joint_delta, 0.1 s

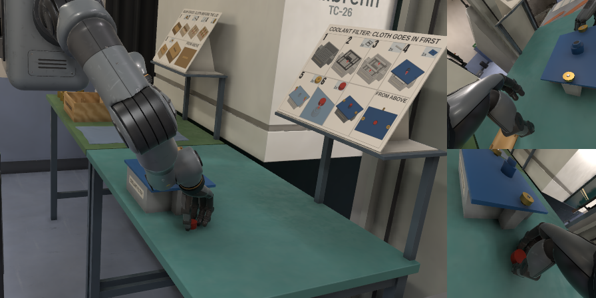R joints 16 61 -73 112 4 -29 49, 404 -141 817, 0 0 -100, 76 65 0, 26, tips 17 23 124, 25 68 125, 6 64 125, -14 62 121. L joints 41 102 -82 126 58 -12 21, 459 328 973, 1 0 -100, -82 57 -1, 60, tips 16 -8 124, 27 -85 125, 6 -85 125, -16 -85 121. Torso joints 789. Base. Camera -104 -1200 1366, 46 84 -28, 89 -45 10

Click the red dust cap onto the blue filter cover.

R499499501498498502500485t501509498i500497499m500499500r500499500 Lt500500500i500500500m500500500r500499500
